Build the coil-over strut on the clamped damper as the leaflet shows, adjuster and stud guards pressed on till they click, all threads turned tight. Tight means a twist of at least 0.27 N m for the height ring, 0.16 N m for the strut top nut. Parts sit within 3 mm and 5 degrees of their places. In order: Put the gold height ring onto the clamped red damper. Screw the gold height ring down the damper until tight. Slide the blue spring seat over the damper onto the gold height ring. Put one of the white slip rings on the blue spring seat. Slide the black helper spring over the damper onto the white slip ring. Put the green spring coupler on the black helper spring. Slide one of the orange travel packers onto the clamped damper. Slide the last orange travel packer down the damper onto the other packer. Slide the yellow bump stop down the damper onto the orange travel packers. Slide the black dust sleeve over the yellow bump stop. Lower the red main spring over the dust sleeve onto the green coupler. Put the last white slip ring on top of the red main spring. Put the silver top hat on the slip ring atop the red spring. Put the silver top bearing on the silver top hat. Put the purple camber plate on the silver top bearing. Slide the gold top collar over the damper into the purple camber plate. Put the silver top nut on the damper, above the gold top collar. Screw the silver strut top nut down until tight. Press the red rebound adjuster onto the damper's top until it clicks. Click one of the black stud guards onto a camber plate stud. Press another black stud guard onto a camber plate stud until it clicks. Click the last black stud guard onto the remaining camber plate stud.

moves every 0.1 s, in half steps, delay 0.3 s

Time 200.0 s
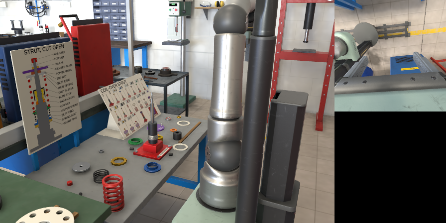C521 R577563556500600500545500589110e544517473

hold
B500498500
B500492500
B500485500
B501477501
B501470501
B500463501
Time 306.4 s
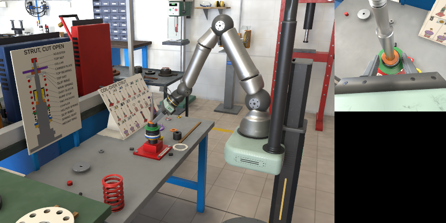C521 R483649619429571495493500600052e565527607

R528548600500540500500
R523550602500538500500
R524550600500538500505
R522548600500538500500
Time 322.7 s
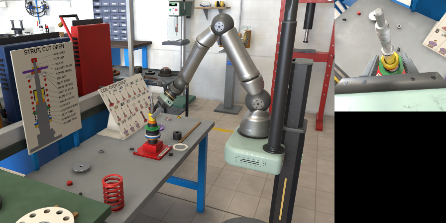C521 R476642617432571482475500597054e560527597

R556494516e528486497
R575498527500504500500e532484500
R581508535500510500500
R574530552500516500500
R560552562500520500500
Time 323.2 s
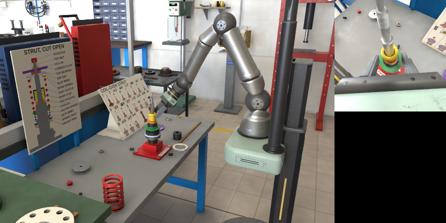C521 R483641619432571483475500597054e563526597

R543568569500522500500
R533574568500522500513
R526574568500522500500
R526574568500522500500
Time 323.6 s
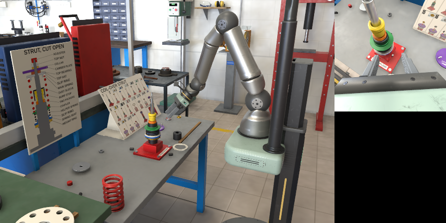C521 R500650632430570492488500599054e560528604

R528574568500520500500e441566552
R527572564500518500500
R521560551500516500500
R516544541500514500500
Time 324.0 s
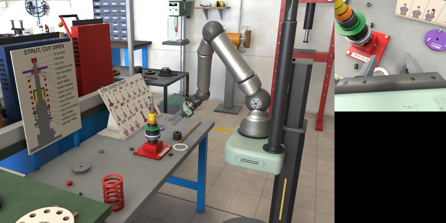C521 R505664646429570502503500600067e550538613

R510524522
hold
R500500500
hold
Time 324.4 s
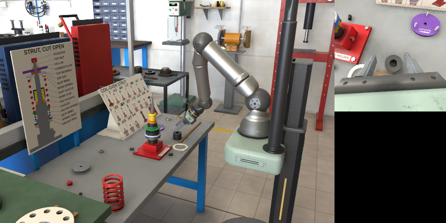C521 R510678658430570511516500599067e541552624

R500504500
R498526499
R498548499
R498548499
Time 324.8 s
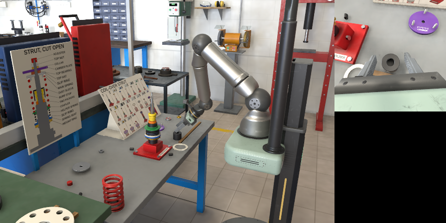C521 R510679658430570511516500599067e540552624

R501536498
R500520500
R500510500
hold
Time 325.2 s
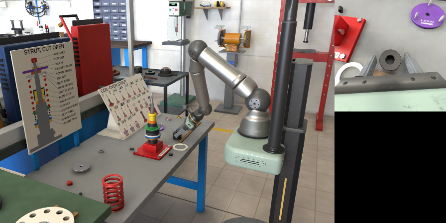C521 R510688658430570511516500599067e536561628

hold
R500498500500500500460
R500500500500500500460
R500500500501500498460
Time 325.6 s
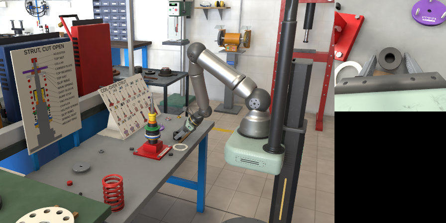C521 R510690658430570511516500599067e535562629

R500500500501500498490
R500496500500500500490
R500476500500500500490e506480487
R499452497e518456477
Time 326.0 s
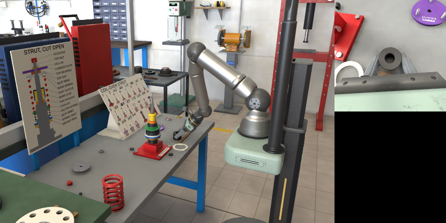C521 R510690658430571511516500599050e535562628

R493428489500498500500e535432463
R485414482500494500500e548420455
R478406476500490500500e559416450
R475404473500488500500e566420446
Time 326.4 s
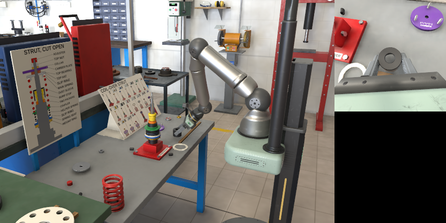C521 R509680657430571511515500599050e539552623

R475406468500488500500
R473404468500488500500
R472404470498488499500
R472404470498488499500
